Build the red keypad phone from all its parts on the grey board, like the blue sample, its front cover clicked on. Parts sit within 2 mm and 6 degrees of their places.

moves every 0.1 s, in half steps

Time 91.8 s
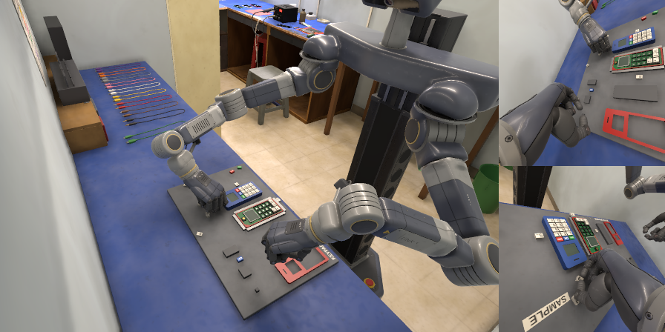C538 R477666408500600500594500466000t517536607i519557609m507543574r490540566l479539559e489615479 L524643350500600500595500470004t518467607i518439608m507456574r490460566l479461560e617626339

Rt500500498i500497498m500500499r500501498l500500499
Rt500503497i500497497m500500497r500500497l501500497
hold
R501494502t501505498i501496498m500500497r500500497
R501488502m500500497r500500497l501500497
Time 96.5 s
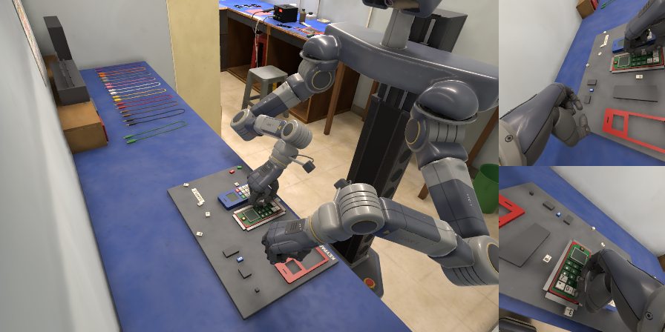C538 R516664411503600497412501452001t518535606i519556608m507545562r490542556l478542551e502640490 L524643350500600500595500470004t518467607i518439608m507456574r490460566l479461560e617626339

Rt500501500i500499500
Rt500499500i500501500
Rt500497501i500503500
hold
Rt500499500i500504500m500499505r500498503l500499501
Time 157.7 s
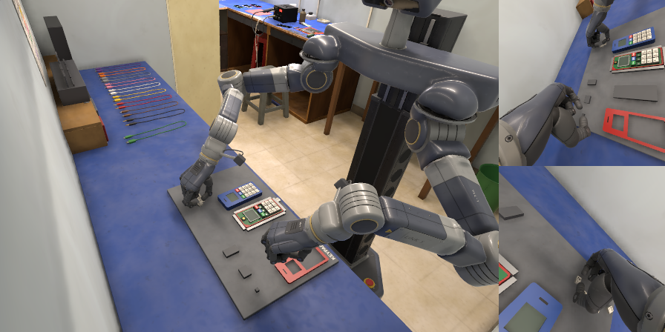C538 R468665412500600500429500430008t517531606i518563608m506544574r490540566l479539559e488612510 L524643350500600500595500470006t518469606i518437607m507457574r490460566l478461560e620621336

R502506499
R502504499
R502502501
hold
hold
Rt500504500i500496500
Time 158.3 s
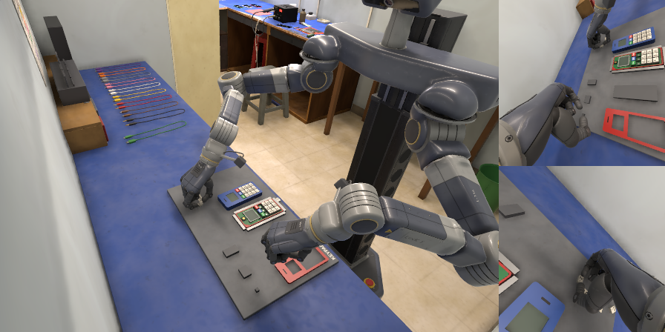C538 R468666411500600500429500430008t517531606i518563608m506544574r490540566l479539559e488613510 L524643350500600500595500470006t518469606i518437607m507457574r490460566l478461560e620621336

Rt500505500i500495500
Ri500495500
Ri501495500
Rt500499499i500498498
Rt501502498i501496497m500500498r500500498l500501498
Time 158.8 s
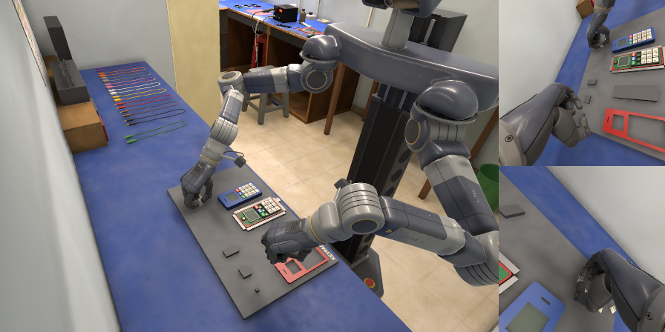C538 R468666411500600500429500430003t517533607i518559609m506544574r490540566l479539559e488612510 L524643350500600500595500470006t518469606i518437607m507457574r490460566l478461560e620621336

R501498502t501503497i501496497m500500497r500500497l501500497
R501492502t501505498m500500497l501500497
R501484502m500500497r500500497l501501498
R502476501m500500497r500500497l501500498
R504474501502498501500i500495498m500500497l500500498
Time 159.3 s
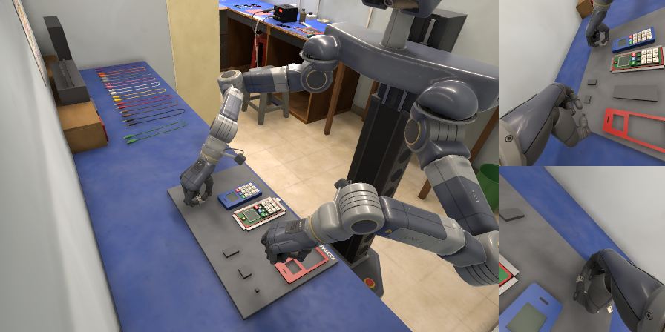C538 R468663411500600499429500430003t518533606i519559608m506544570r490540562l479540556e488611510 L524643350500600500595500470006t518469606i518437607m507457574r490460566l478461560e620621336

R518478499500488500500m500500497r500500497l500500498e496482501
R536484494499472498500e498484509
R560492492499452498500t500505497m500500497r500501497l500501498e501494512
R578496491499436498500e501494512
R586498489499430498500m500500497l500501498e500494506
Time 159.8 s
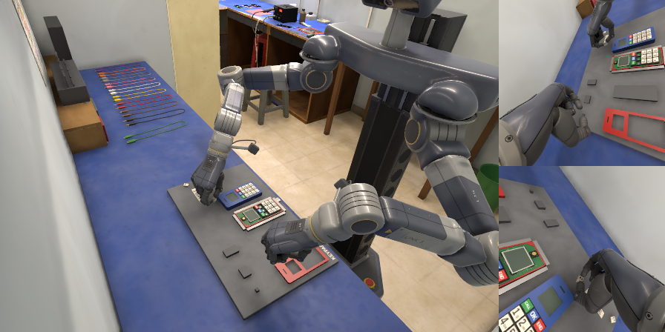C538 R480660410501600500457501410003t518533607i518559608m506544565r490541558l479540553e488608512 L524643350500600500595500470006t518469606i518437607m507457574r490460566l478461560e620621336

R588498488499430498500i501495498m500501498r499501499e499500496
R590498488499430496500e498506486
R590498488499428496500e497510474
R589500486499428498500r500501499l500501499e495514460
R586502487501432498500e495516452
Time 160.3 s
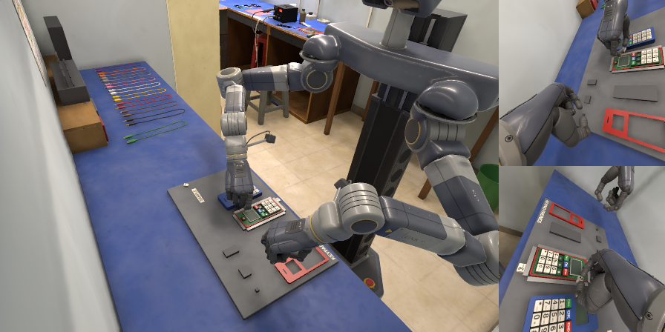C538 R505660406502600501523501403004t518533606i518559608m506545563r490542557l478541551e487609507 L524643350500600500595500470006t518469606i518437607m507457574r490460566l478461560e620621336

R568502492501446498500e497512457
R546504496499462498500e499510467
R524508497499480498500
R508508500
R501506502
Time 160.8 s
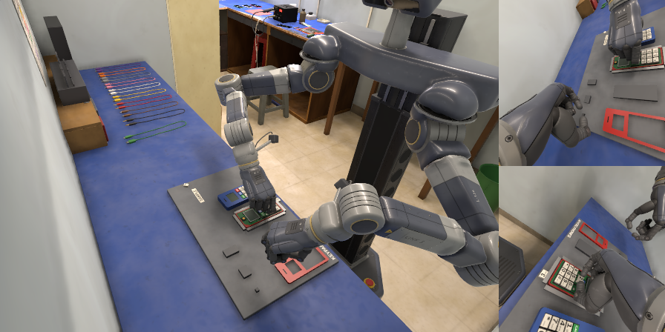C538 R516661404503600503552501414004t518533606i518559608m506545563r490542556l478542551e487611500 L524643350500600500595500470006t518469606i518437607m507457574r490460566l478461560e620621336

hold
hold
hold
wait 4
R503500503500498500500
R503504503
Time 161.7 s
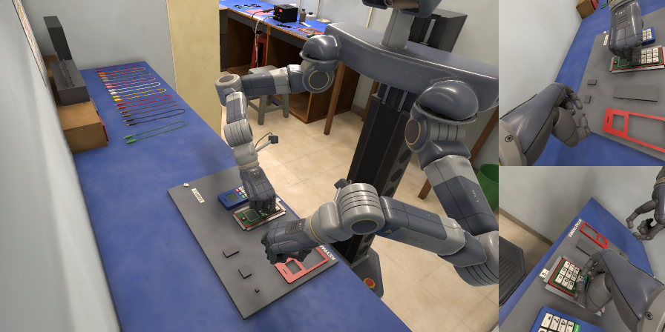C538 R516662405503600503552501415004t518533606i518559608m506545563r490542556l478542551e487612500 L524643350500600500595500470006t518469606i518437607m507457574r490460566l478461560e620621336

R502506501
R500508500
R501508502
hold
hold
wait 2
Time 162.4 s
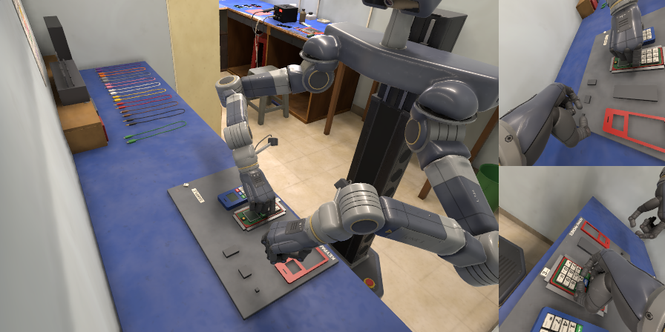C538 R516664405503600503552501415004t518533606i518559608m506545563r490542556l478542551e487613501 L524643350500600500595500470006t518469606i518437607m507457574r490460566l478461560e620621336

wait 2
Rt500502499i501497499
Rt499500500i500499500
Rt500498500i500502500
Rt500496501i499503500
Rt500497500i499505500m500500501r500500501l500500501
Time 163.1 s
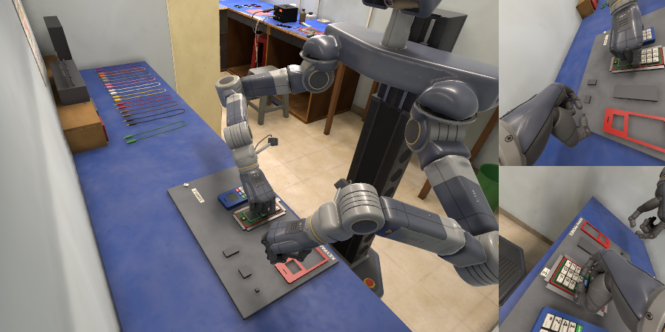C538 R516664405503600503552501415006t518531606i518560609m506545563r490542556l478542551e487613501 L524643350500600500595500470006t518469606i518437607m507457574r490460566l478461560e620621336

Rt500499500m500499505r500500503l500498504
Ri500501499m500498507r500499504l500499503
Rm500499507r500498507l500499504
R501496502m500500506r500499505
R501488502r500499504l501498504
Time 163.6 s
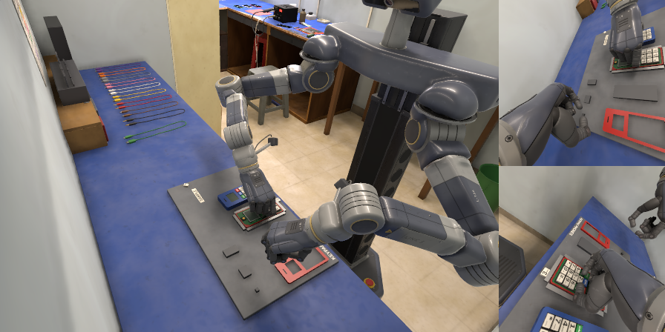C538 R516664405503600503552501415008t518530606i518563608m506543572r490540563l478540555e487613501 L524643350500600500595500470006t518469606i518437607m507457574r490460566l478461560e620621336

R493482504500508500500r500500502
R478482512500524500500m500500501r500500502l501499503
R458486522498546501500e503482547
R437490534499568502500r500500501
R424494540501580502500
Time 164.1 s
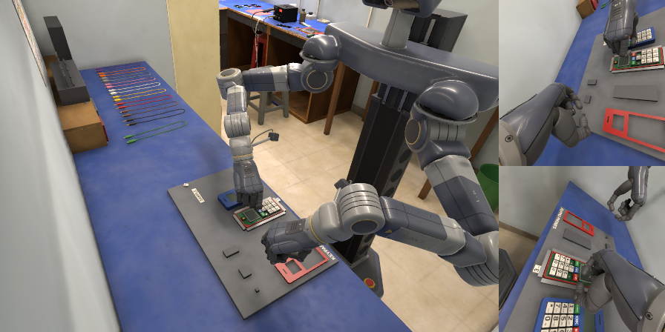C538 R506660409503600501521501402008t518530606i518563608m506543574r490540566l479539559e488609510 L524643350500600500595500470006t518469606i518437607m507457574r490460566l478461560e620621336

R422498540500584500500
R421500538501586502500
R421500538501586502500e509502525
R421500538501584502500e506506513
R421498538501584502500e503514497
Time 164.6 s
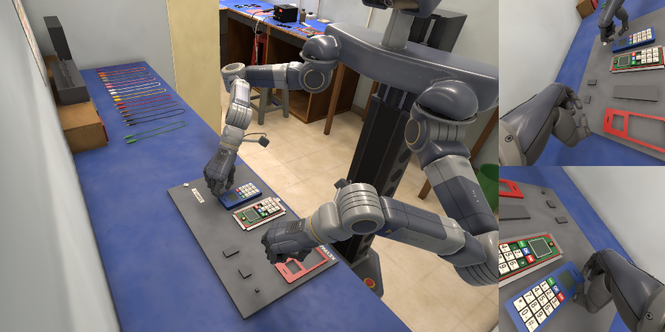C538 R484660419503600499444501417008t518530606i518563608m506543574r490540566l479539559e491609521 L524643350500600500595500470006t518469606i518437607m507457574r490460566l478461560e620621336

R421498538501586502500e498512484
R421500536502586501500
R421502536502586501500
R421504538502586501500e487506454
R432510533504574501500
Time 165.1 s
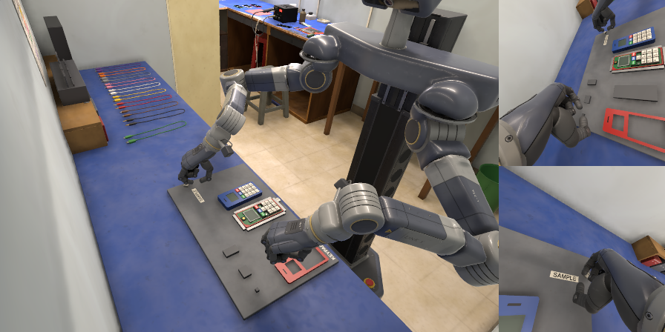C538 R461660429501600498401500484008t518530606i518563608m506543574r490540566l479539559e489612514 L524643350500600500595500470006t518469606i518437607m507457574r490460566l478461560e620621336

R451520524504556501500
R473522516502534499500
R489516507500514500500
R499510502
hold
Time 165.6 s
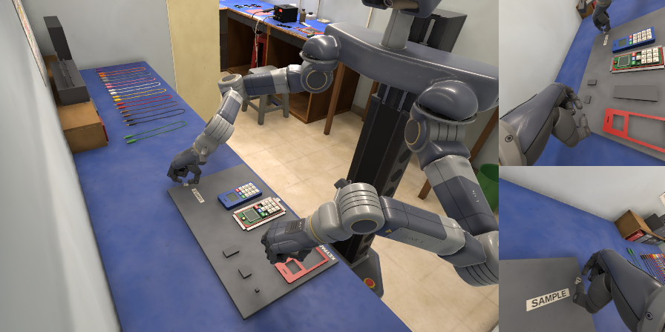C538 R454665433500600499401501513008t518530606i518563608m506543574r490540566l479539559e489615509 L524643350500600500595500470006t518469606i518437607m507457574r490460566l478461560e620621336

hold
hold
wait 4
R502502501502500501500
R504506501
R504508501
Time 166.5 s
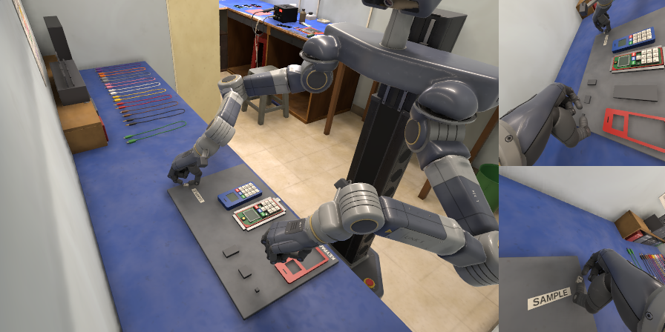C538 R454666433500600501401500513008t518530606i518563608m506543574r490540566l479539559e489615508 L524643350500600500595500470006t518469606i518437607m507457574r490460566l478461560e620621336

R502506501
hold
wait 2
Rt500505500i501495500
hold
Ri500495500
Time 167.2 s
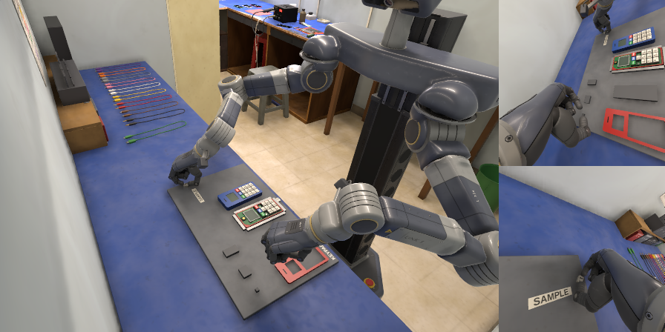C538 R454666433500600501401500513003t518534607i519560608m506543574r490540566l479539559e489615508 L524643350500600500595500470006t518469606i518437607m507457574r490460566l478461560e620621336

Rt500500499i500499500
Ri500497498r500500499
Rt501503497i501495497m500500497r500500497l500500498
R502492501l501500497
R502482501t500505498i501495498m500500497r500500497
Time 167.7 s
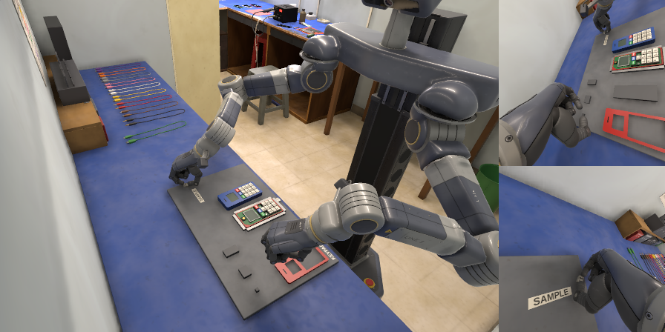C538 R454666433500600501401500513003t518533606i518559608m506543571r490540564l479539558e489615508 L524643350500600500595500470006t518469606i518437607m507457574r490460566l478461560e620621336

R510474497500490500500m500500497r500500497l501501497e495482504
R524472489500476500500m500500497r500500497
R546476479498456501500m500500497r500500497l500500498
R568486469498432499500m500500497r500500497l500500498e507492533
R581494461498418499500e508490535
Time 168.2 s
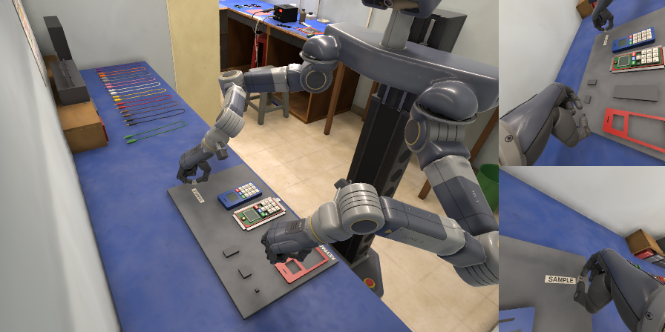C538 R464660428500600500402500479003t517533606i518559608m506543567r490540559l479540554e489612513 L524643350500600500595500470006t518469606i518437607m507457574r490460566l478461560e620621336

R584496460498416499500m500500497r500501498l500501498e508492529
R584498458498416499500e506492521
R582500459498416499500e502488514
R582500459499416498500m500501498r500501499l500501499
R584498458499414498500
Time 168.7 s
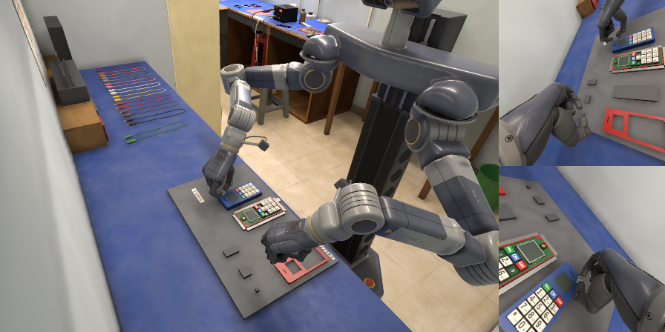C538 R484660418501600500441500420003t517533606i518559608m506543564r490541558l479541552e489608518 L524643350500600500595500470006t518469606i518437607m507457574r490460566l478461560e620621336

R584498458499414496500
R582498459499416496500m500501500r499501499
R581498457499416496500
R583500456499416498500e487506429
R575502463499426498500e491508428
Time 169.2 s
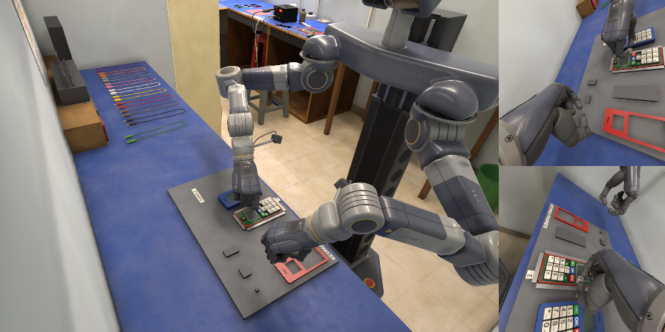C538 R510660405503600502525501403004t517533606i518559608m506545563r490542556l478541551e486607505 L524643350500600500595500470006t518469606i518437607m507457574r490460566l478461560e620621336

R555504473499444498500
R533506485499466498500
R515508496
R502506501
hold
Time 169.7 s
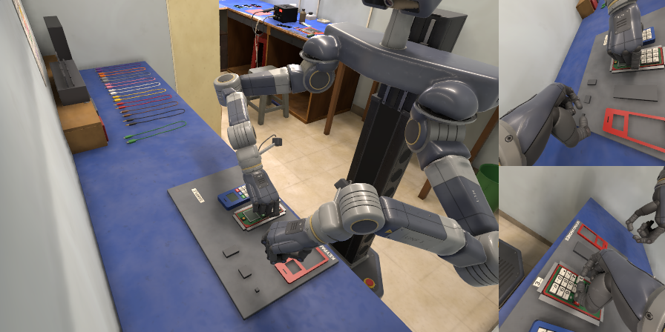C538 R518661401503600503551501414004t517533606i518559608m506545563r490542556l478541551e486610496 L524643350500600500595500470006t518469606i518437607m507457574r490460566l478461560e620621336

R501502502500500500500
hold
hold
R501498502
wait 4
R502500501
R503504503
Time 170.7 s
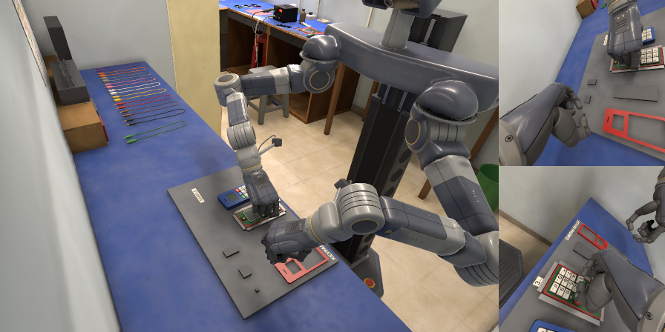C538 R518662401503600503551501414004t517533606i518559608m506545563r490542556l478541551e486610496 L524643350500600500595500470006t518469606i518437607m507457574r490460566l478461560e620621336

R503506503
R502506501
hold
R501502502
hold
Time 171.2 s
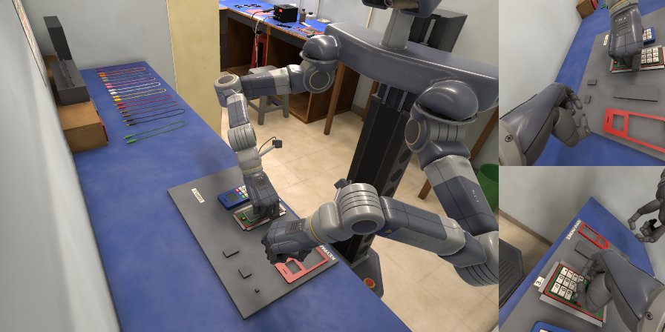C538 R518663401503600503551501414004t517533606i518559608m506545563r490542556l478541551e486611496 L524643350500600500595500470006t518469606i518437607m507457574r490460566l478461560e620621336

hold
hold
hold
Rt500502499i500497499
Rt501500500i500499500
Rt500498500i500502500
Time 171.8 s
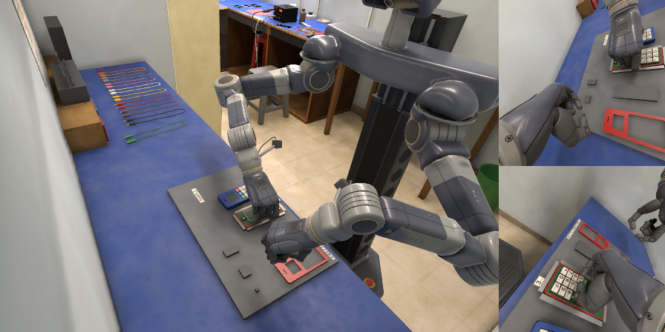C538 R518663401503600503551501414004t518533607i518559608m506545563r490542556l478541551e486611497 L524643350500600500595500470006t518469606i518437607m507457574r490460566l478461560e620621336

Rt500496501i500503500
Rt500497500i500504500m500500501r500500501
Rt500499500m500499505r500499504l500499504
R501494502m500498507l500499503
R501488502t500501500m500498508r500499507l501497504
